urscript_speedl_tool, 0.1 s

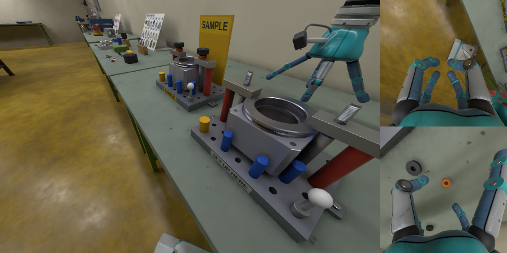R 298 143 301, -1 100 -1, 64 1 77, 66, tips 0 -44 123, 96 0 108, 0 35 116, -93 0 111. L -349 -76 278, 0 100 1, 72 0 70, 24, tips 0 19 123, 19 0 123, 0 -19 123, -19 0 124. Base. Camera 1034, 0 66 75, 100 0 0

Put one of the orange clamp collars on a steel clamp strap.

speedl(in_tool([-0.007, 0.005, 0.077, -0.05, -0.01, 0.03]), a=5) # right
rq_move(152) # right
set_thumb([0.000, 0.034, -0.027]) # right
set_index([0.000, 0.000, 0.000]) # right
set_middle([0.000, 0.000, 0.000]) # right
set_ring([0.000, 0.000, 0.000]) # right
speedl(in_tool([0.000, 0.000, 0.000, 0.00, 0.00, 0.00]), a=5) # left
rq_move(205) # left
set_thumb([0.000, 0.000, 0.000]) # left
set_index([0.000, 0.000, 0.000]) # left
set_middle([0.000, 0.000, 0.000]) # left
set_ring([0.000, 0.000, 0.000]) # left
set_base([0.000, 0.000, 0.00])
